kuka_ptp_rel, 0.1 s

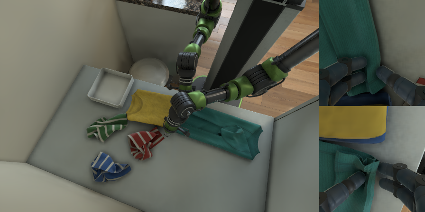R joints -1 -30 135 16 -61 158, 354 -184 17, 10 4 -99, -93 -36 -11, 17, tips 0 -17 145, 12 17 146, -12 17 146. L joints -44 26 77 -15 -75 -152, 507 -169 17, -13 4 -99, 95 -27 -14, 13, tips 0 15 143, 12 -15 145, -12 -15 145. Torso joints 603. Base. Camera 709 -109 831, -32 -20 -93, -43 90 -5

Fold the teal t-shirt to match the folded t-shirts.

R: PTP_REL {A1 -0.10, A2 0.10, A3 -0.10, A4 -0.08, A5 0.03, A6 0.10}
R: GRIP(21.2)
L: PTP_REL {A1 0.00, A2 -0.09, A3 0.12, A4 0.00, A5 -0.03, A6 -0.01}
L: GRIP(10.0)
L: SET_thumb({thumb_x 0.0, thumb_y -2.3, thumb_z -0.7})
L: SET_index({index_x 0.0, index_y 1.4, index_z -0.6})
L: SET_middle({middle_x 0.0, middle_y 1.7, middle_z -0.5})
